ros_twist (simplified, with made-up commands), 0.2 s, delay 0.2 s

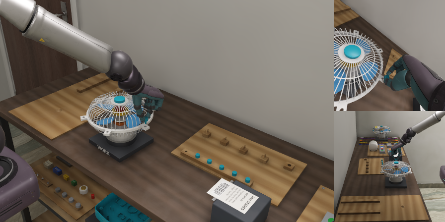R 486 -158 165, -1 0 -100, 100 -6 -1, 2, tips 15 35 124, 16 59 125, 7 45 62, -10 42 56, -22 42 51. Base. Camera -213 -782 751, 68 52 -52, 63 -78 3

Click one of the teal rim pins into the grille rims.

twist: {linear: {x: 0.002, y: -0.002, z: -0.004}, angular: {x: 0.00, y: 0.00, z: 0.00}}
gripper: {position: 0.001}
thumb: {thumb_x: 0.000, thumb_y: 0.000, thumb_z: 0.000}
index: {index_x: 0.000, index_y: 0.000, index_z: 0.000}
middle: {middle_x: 0.000, middle_y: 0.000, middle_z: 0.000}
ring: {ring_x: 0.000, ring_y: 0.000, ring_z: 0.000}
little: {little_x: 0.000, little_y: 0.000, little_z: 0.000}
cmd_vel: {linear: {x: 0.000, y: 0.000}, angular: {z: 0.00}}
